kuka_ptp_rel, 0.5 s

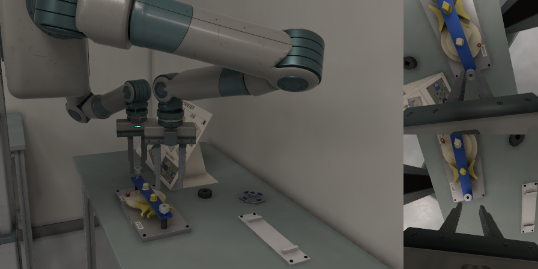R joints 80 26 -121 140 56 -76 -131, 319 -113 156, 0 0 -100, 95 -31 0, 48. L joints 15 34 -55 137 34 -113 150, 309 159 96, 0 0 -100, -98 18 0, 26. Torso joints 936. Base. Camera -20 -1011 592, 41 86 -30, 91 -42 4

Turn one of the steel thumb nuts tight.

R: PTP_REL {A1 -3.33, A2 -2.73, A3 -3.51, A4 -4.28, A5 -4.72, A6 2.52, A7 -6.57}
L: GRIP(0.0)
